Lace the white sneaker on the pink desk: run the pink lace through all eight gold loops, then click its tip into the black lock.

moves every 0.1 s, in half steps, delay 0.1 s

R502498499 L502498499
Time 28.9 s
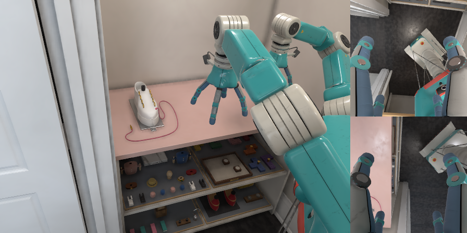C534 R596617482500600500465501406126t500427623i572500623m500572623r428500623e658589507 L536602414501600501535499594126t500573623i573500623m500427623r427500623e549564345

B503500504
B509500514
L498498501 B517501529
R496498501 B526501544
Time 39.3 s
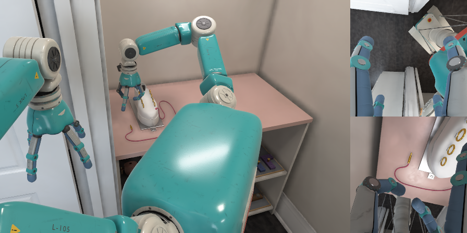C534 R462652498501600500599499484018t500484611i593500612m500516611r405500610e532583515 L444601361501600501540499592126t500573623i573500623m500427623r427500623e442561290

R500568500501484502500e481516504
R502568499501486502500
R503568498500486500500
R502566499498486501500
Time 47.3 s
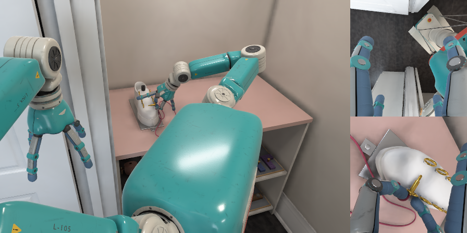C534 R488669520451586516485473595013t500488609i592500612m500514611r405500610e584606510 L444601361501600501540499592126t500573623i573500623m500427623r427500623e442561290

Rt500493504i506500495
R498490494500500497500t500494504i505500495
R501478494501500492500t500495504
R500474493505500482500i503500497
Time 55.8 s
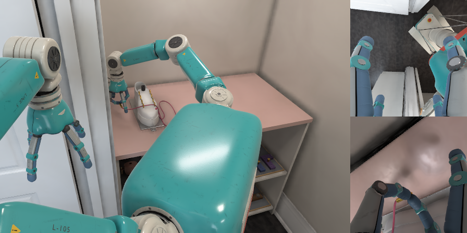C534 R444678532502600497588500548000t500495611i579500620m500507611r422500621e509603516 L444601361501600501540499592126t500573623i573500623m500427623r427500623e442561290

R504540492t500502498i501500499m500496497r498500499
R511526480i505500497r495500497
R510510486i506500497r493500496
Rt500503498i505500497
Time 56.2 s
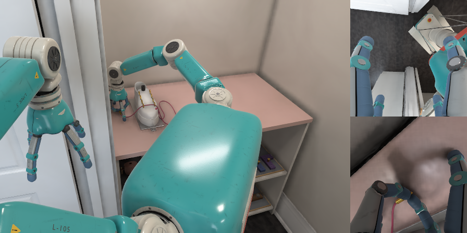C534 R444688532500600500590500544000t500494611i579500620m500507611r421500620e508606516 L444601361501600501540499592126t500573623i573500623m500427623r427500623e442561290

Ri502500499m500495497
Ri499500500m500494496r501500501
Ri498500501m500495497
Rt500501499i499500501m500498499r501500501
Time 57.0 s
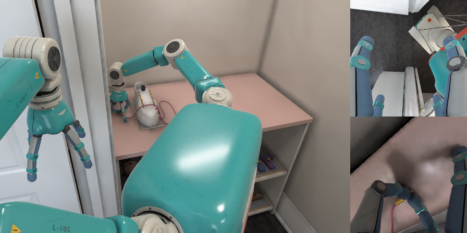C534 R444688532500600500590500544001t500494611i585500617m500508611r416500617e509606516 L444601361501600501540499592126t500573623i573500623m500427623r427500623e442561291

Rt500491500i505500496m500508500r494500497
Ri507500495r493500496
Ri511500491r489500492
Ri510500491r492500494
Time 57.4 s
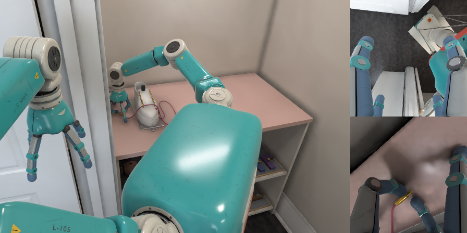C534 R445688532500600500590500545016t500485611i586500617m500515611r412500615e509606516 L444601361501600501540499592126t500573623i573500623m500427623r427500623e442561291

R502496496i505500496
R509498484i504500497
R514500475r499500499e513484501
R516500474i503500497e513484501
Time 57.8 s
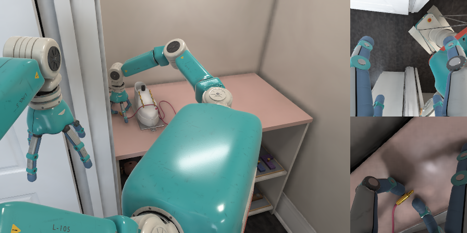C534 R445689530500600500590500545020t500483611i593500612m500517611r405500609e509606517 L444601361501600501540499592126t500573623i573500623m500427623r427500623e442561291

R514502478i503500497e508490501
R508500487
hold
R503498498
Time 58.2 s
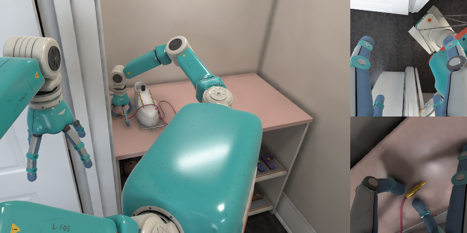C534 R447689526500600500590500545020t500483611i594500611m500517611r405500610e511603517 L444601361501600501540499592126t500573623i573500623m500427623r427500623e442561290

R502498499
Rt500504500m500496500
Rt500505500m500495500
Rt500505500m500495500
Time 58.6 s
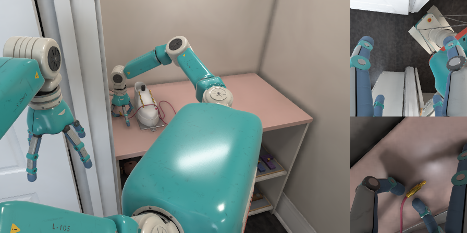C534 R448689526500600500590500545019t500484611i594500611m500516611r405500610e511604517 L444601361501600501540499592126t500573623i573500623m500427623r427500623e442561290

Rt500505500m500495500
Rt500505500m500495500
Rt500505500m500495500
Rt500505500m500494500
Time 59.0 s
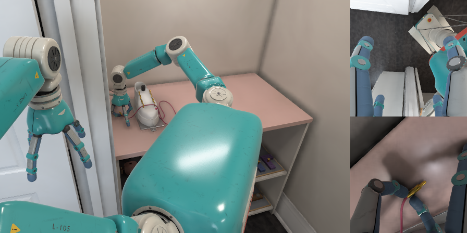C534 R448689526500600500590500545006t500491611i594500611m500510612r405500610e511604517 L444601361501600501540499592126t500573623i573500623m500427623r427500623e442561290

Rt500501499m500498498
R502498499t500503497i501500499m500495495r501500500
Rt500505496i498500502m500492494r503500503
Ri496500503r505500504
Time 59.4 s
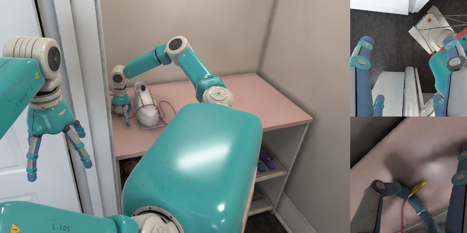C534 R448689526500600500590500545003t500492612i593500611m500509612r406500610e511603517 L444601361501600501540499592126t500573623i573500623m500427623r427500623e442561290

Ri496500503r504500503
Ri496500503m500493496r504500503
Ri495500503r505500503
hold
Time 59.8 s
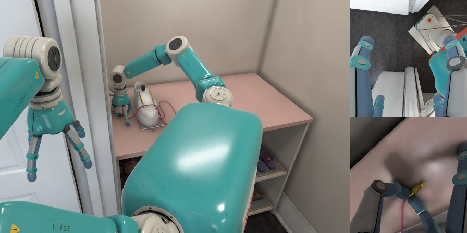C534 R448689526500600500590500545002t500493611i590500614m500508611r409500613e511603517 L444601361501600501540499592126t500573623i573500623m500427623r427500623e442561290

Ri495500503r506500504
Ri494500504r506500504
hold
R502496499500502500500
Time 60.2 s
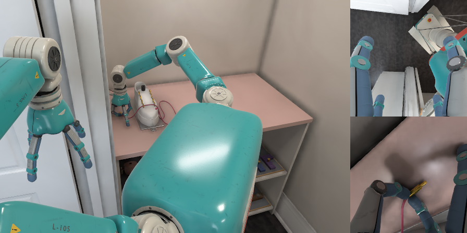C534 R448689526500600500590500545002t500493611i588500615m500508612r412500615e511603517 L444601361501600501540499592126t500573623i573500623m500427623r427500623e442561290

R502480499501504502500
R503458498504510502500i495500503r506500503
R505430494511524505500
R511414488520540508500i497500501r504500502
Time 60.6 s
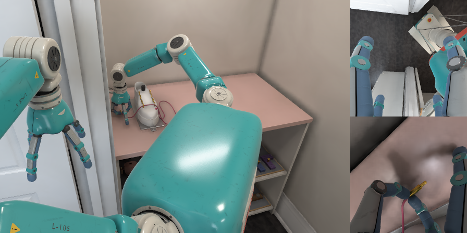C534 R448685526499600501591500541002t500493611i583500618m500508612r417500618e513601517 L444601361501600501540499592126t500573623i573500623m500427623r427500623e442561290

R516418481530558508500
R520430476537572511500i498500501
R522444475540580511500e493448473
R523456477537582511500e480466475
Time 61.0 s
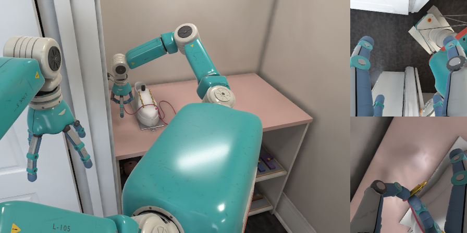C534 R450669523498597523600502503002t500493611i580500619m500508612r420500620e518589514 L444601361501600501540499592126t500573623i573500623m500427623r427500623e442561290

R522472482530584508500e470488482
R521484485526586509500
R522496490518586509500
R521504492514586510500
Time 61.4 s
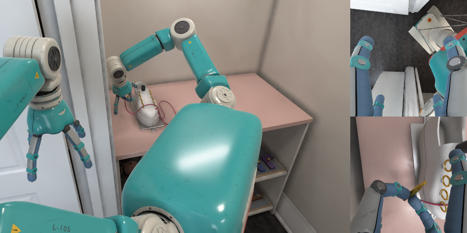C534 R455662519512589543583515447002t500493611i580500620m500508612r421500620e513584510 L444601361501600501540499592126t500573623i573500623m500427623r427500623e442561291

R523516498510582510500
R526526502507574510500
R522530507505546507500e492512503
R515530511502518503500
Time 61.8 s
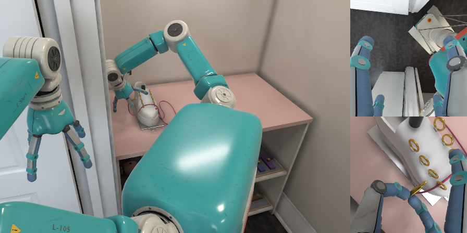C534 R461666518531587538538525411002t500493611i580500620m500508612r421500620e508587509 L444601361501600501540499592126t500573623i573500623m500427623r427500623e442561290

R508518509
hold
R502498499
hold
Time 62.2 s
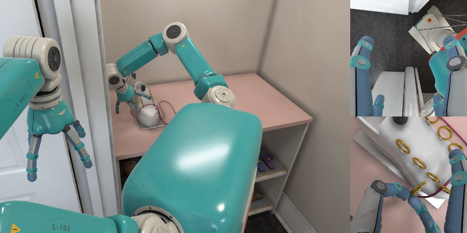C534 R462670520532587536530527409002t500493611i580500620m500508612r421500620e507588509 L444601361501600501540499592126t500573623i573500623m500427623r427500623e442561290

hold
R509496499
R516494499e513504508
R520490501e522508514
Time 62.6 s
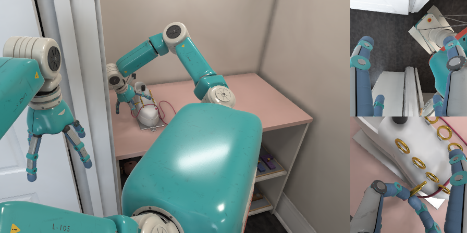C534 R463670520532587536531527409002t500493611i580500620m500508612r421500620e508588510 L444601361501600501540499592126t500573623i573500623m500427623r427500623e442561290

R522490504e525506514
R522488504
R522488504
R522488504
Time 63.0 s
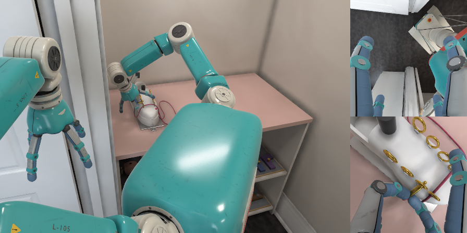C534 R467669520532587536531527409002t500493611i580500620m500508612r421500620e513588512 L444601361501600501540499592126t500573623i573500623m500427623r427500623e442561290

R521490505
R514492502
hold
Rm500493496
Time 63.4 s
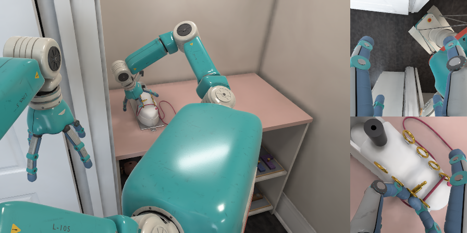C534 R471667521532587536531527409002t500493611i580500620m500508612r421500620e517588513 L444601361501600501540499592126t500573623i573500623m500427623r427500623e442561290

hold
hold
Rt500502498i504500498m500496497r496500498
Rt500497499i511500493m500501498r490500494
Rt500493499i511500493m500506499r489500493
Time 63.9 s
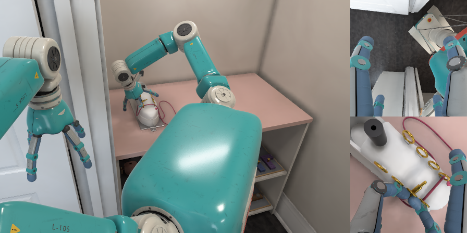C534 R471667521532587536530527409002t500493612i580500620m500508612r420500620e517588513 L444601361501600501540499592126t500573623i573500623m500427623r427500623e442561290

Rt500492500i511500492m500507500r489500492
Rt500493501i509500493m500507501r491500493
Rt500495501m500506501
Rt500496501r496500497
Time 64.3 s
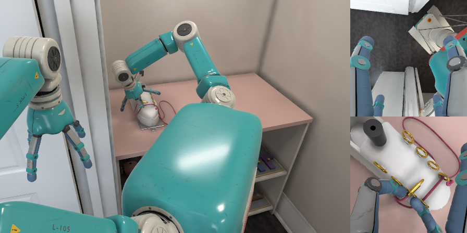C534 R471667521532587536531527409014t500486610i593500611m500513611r408500612e517588513 L444601361501600501540499592126t500573623i573500623m500427623r427500623e442561290

R502496499
R503486498500500503500
R507476495497498507500t500503499i499500501m500497499r501500501
R511474495494494519500t500505498i495500504m500494497r504500504
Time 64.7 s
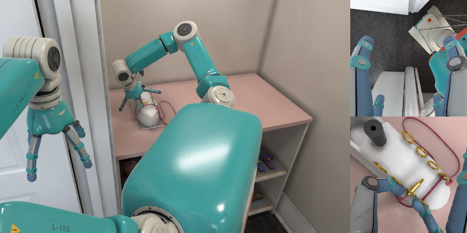C534 R471666521532588536530527409020t500483611i596500609m500517611r403500608e518587513 L444601361501600501540499592126t500573623i573500623m500427623r427500623e442561290

R515478497491492528500r506500505
R518486502486488539500i495500504m500496498r506500505
R518496505485486545500t500498501i504500497m500502502r497500497
R515506507488490535500t500498502
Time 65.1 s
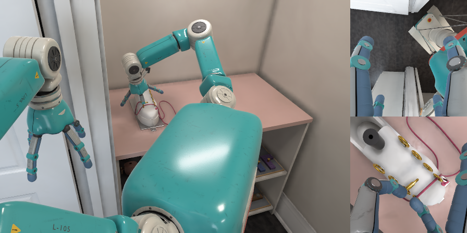C534 R473662521512594531531527409010t500488609i592500612m500511608r408500613e533587517 L444601361501600501540499592126t500573623i573500623m500427623r427500623e442561290

R506516505492496520500
R499522506497498509500
R499522506499498506500
R502514503
